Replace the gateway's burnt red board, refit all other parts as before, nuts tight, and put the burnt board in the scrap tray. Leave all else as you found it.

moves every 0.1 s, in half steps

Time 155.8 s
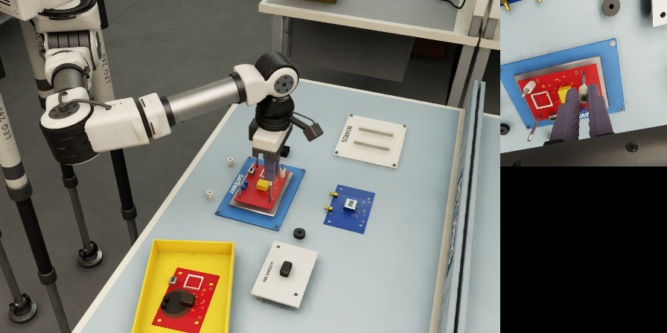C539 R514688470500600500467500406011e428642444

R500510500
hold
hold
hold
R500520500
R500544500
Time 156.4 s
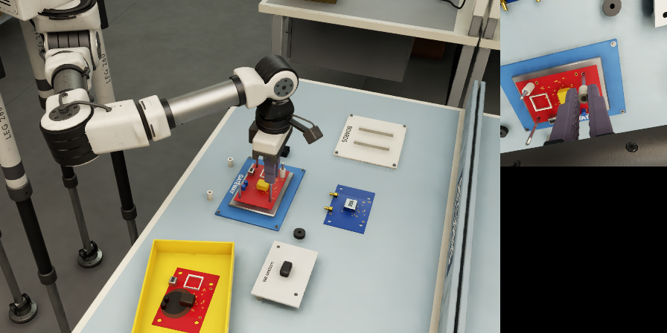C539 R514689470500600500467500406011e428644444

R500556500
R500554500
R500540500
R500522500
R500508500
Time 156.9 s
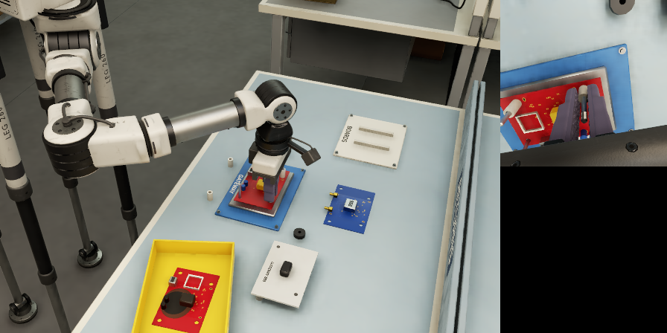C539 R514702470500600500467500406011e428649444

hold
hold
R500502500
R500504500500500500511
hold
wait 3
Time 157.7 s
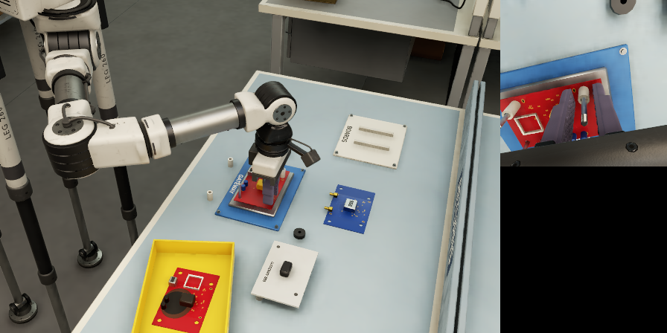C539 R514702470500600500467500406022e428650444

hold
R500496500
R500480500
R500460500
R500444500e502476501
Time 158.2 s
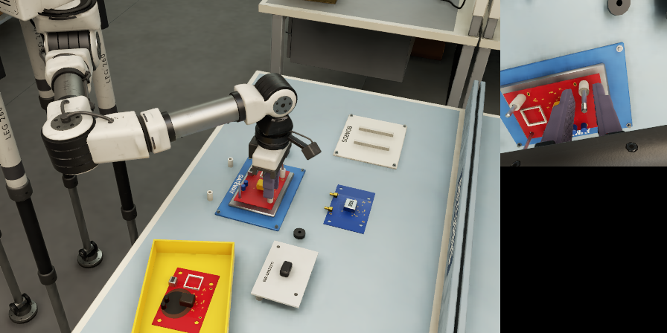C539 R514697470500600500467500406022e428647444

R497440501e504476502
R482456504
R460480509
R430508514
R408528518
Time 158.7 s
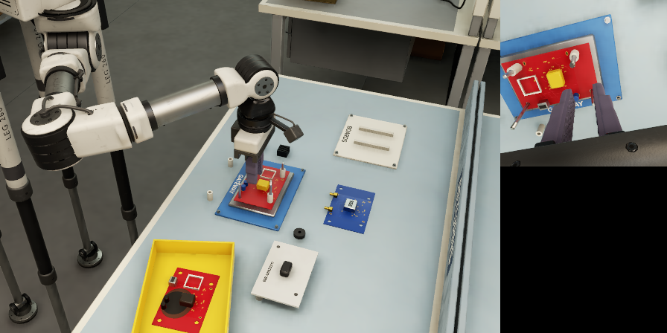C539 R506690471500600500467500406022e421644442

R397542522
R402546522
R422538517
R446528513e448526501
R472516506
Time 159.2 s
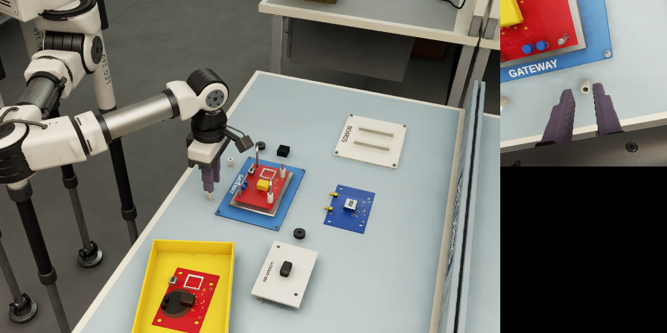C539 R482700477500600500467500406022e400651441

hold
R499500502500500500500
hold
R500500500
hold
hold
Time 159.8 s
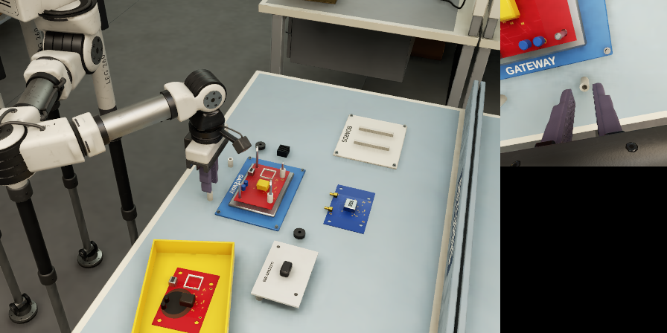C539 R482701477500600500467500406022e399652441

R500514500
R501528498
R501530498
R500526500
R499516502
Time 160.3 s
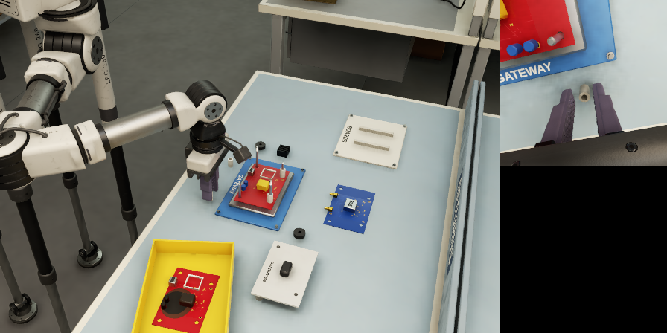C539 R482707477500600500467500406022e399654442

hold
hold
R500498500500500500486
hold
hold
hold
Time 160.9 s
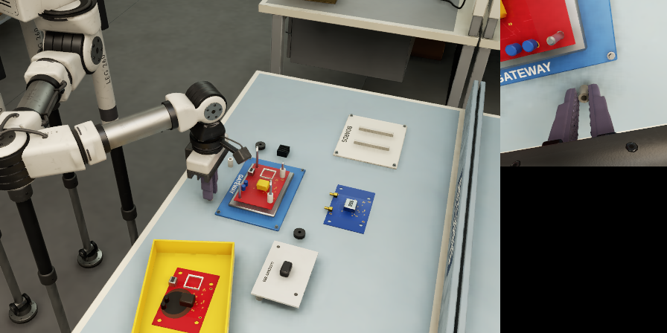C539 R482707477500600500467500406012e399655442

hold
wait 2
R500492500
R503482499
R513458496
R529438492
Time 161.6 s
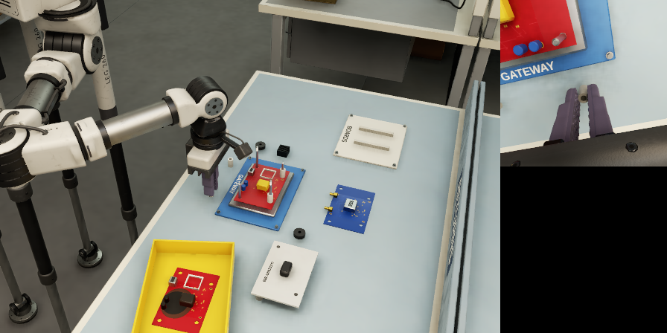C539 R483702476500600500467500406011e400652441

R552436486
R567446482
R561468486
R543488490
R521498493
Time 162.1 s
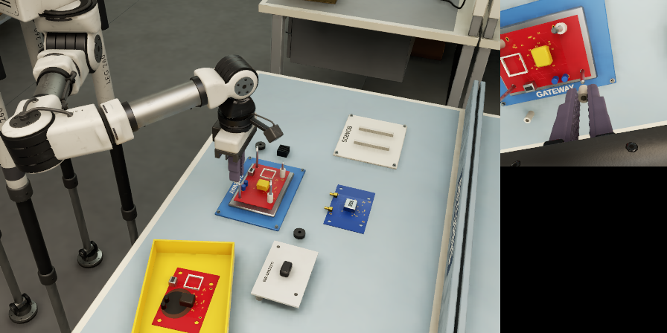C539 R497691473500600500467500406011e413645441

hold
hold
hold
hold
R500504500
R500508500
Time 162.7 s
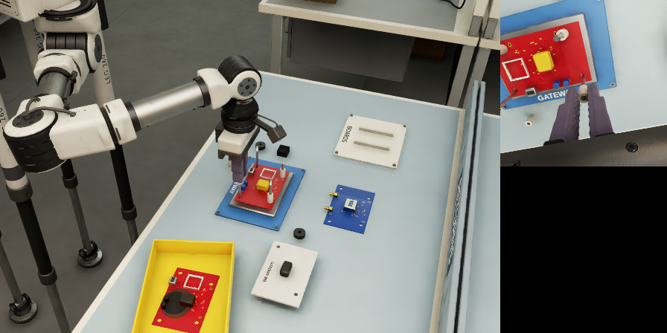C539 R498691472500600500467500406011e414645441

R500512500
R500512500
R500508500
R500504500
hold
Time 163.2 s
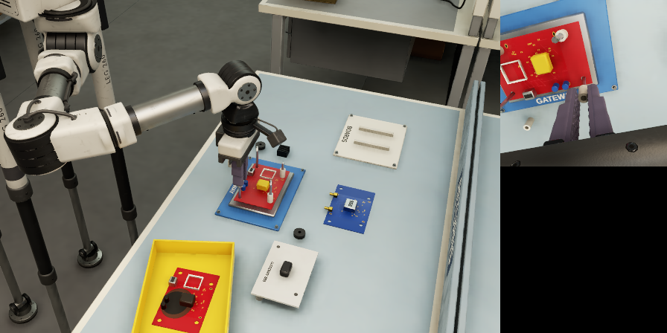C539 R498693472500600500467500406011e414646441

hold
R500524500
R500546500
R500544500
R500528500
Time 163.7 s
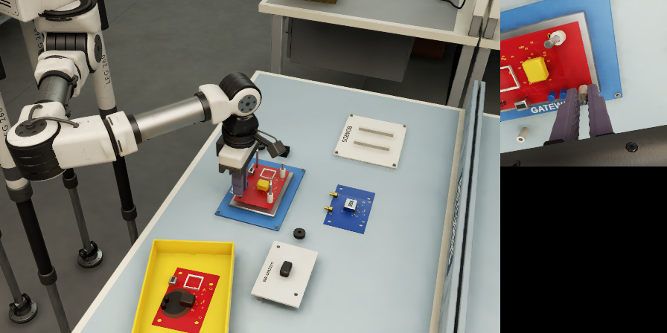C539 R498700472500600500467500406011e413649441

R500512500
Re500510500
hold
hold
R500502500500500500511
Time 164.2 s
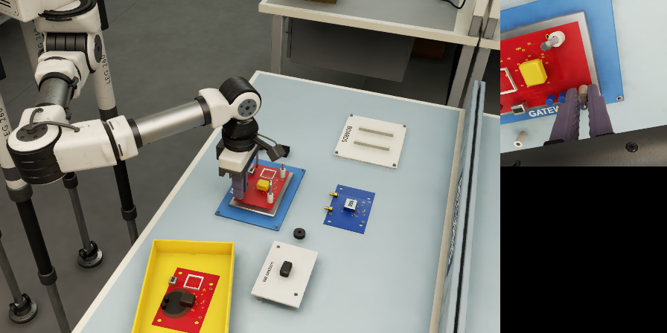C539 R498702472500600500467500406011e413651441

hold
hold
hold
R500496500
R500472500
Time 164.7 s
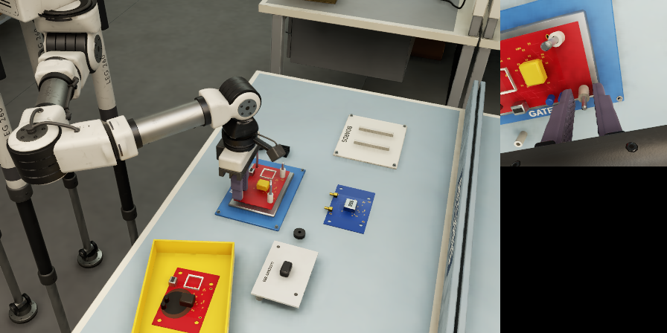C539 R498701472500600500467500406022e413651441

R499448502
R496452521
R492474543
R486498571
R483516595
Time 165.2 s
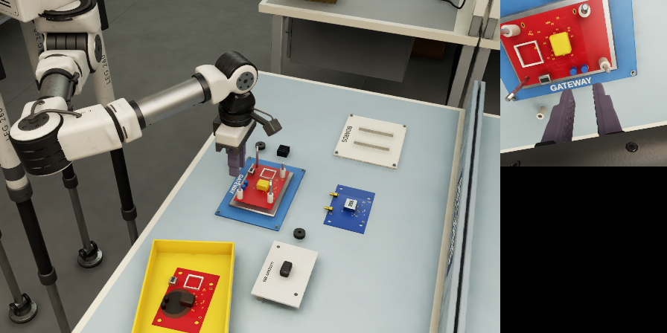C539 R496694484500600500467500406022e416646442

R482526603
R482530598
R485526578e538516506
R490520555
R495510529
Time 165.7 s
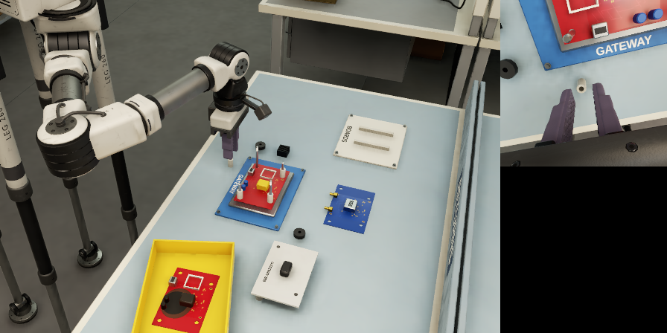C539 R492701505500600500467500406022e425649443

hold
R500500500
R500500500
R500502500
R500514500
R502526501
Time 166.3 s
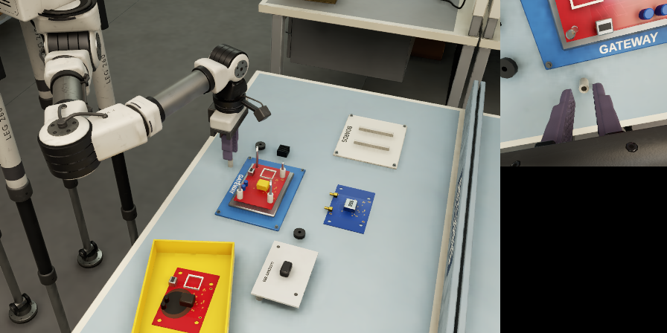C539 R492703505500600500467500406022e426650443

R502530501
R500526500
R498516499
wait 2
R500500500500500500486
hold
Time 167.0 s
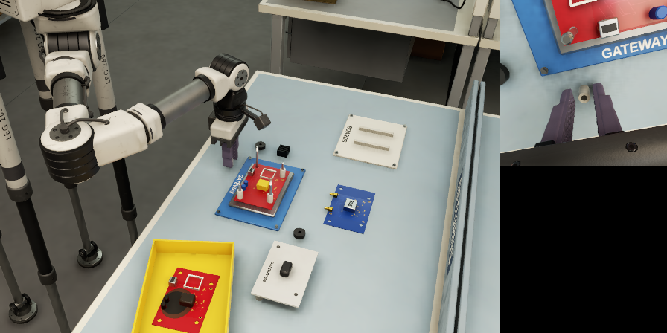C539 R492707505500600500467500406022e426652443

hold
hold
hold
hold
R502498501
R502492501
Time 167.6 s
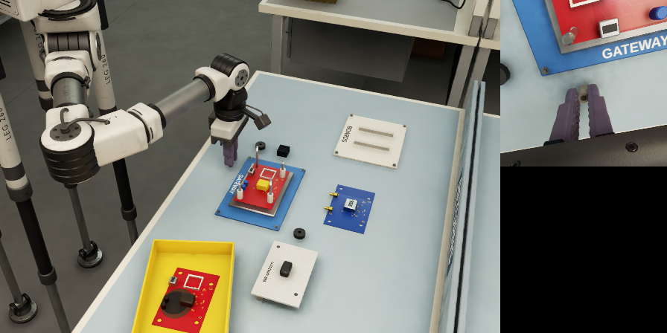C539 R492707505500600500467500406011e426652443

R503480499
R515454492
R532428485
R550418476
R560424470
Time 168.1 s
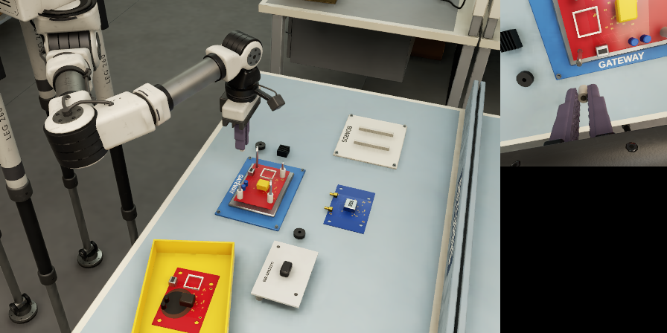C539 R500691501500600500467500406011e429645444

R553450475e532480512
R538478483
R520496492
R506500496
hold
hold
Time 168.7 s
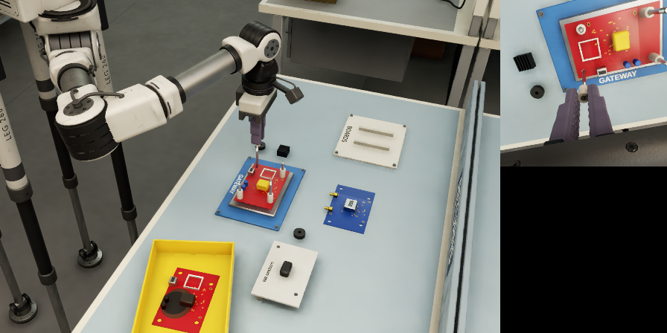C539 R507686498500600500467500406011e434642446

hold
R500504500
R498506499
R498510499
R500512500
R502510501
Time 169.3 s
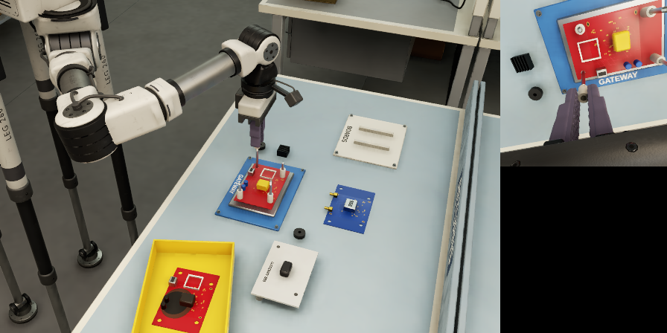C539 R507688498500600500467500406011e434643446

hold
R500500500
hold
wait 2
R500522500
R500544500
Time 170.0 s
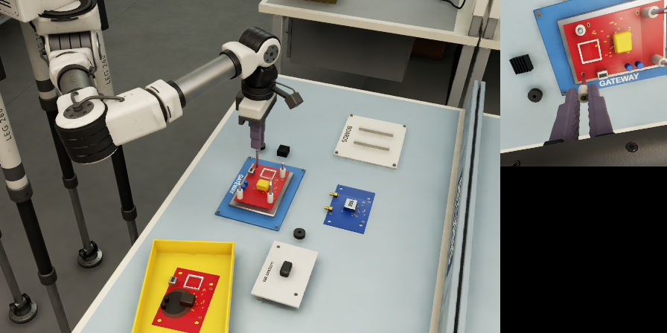C539 R507690498500600500467500406011e434644446

R500554500
R500554500
R500540500
R500522500
R500510500
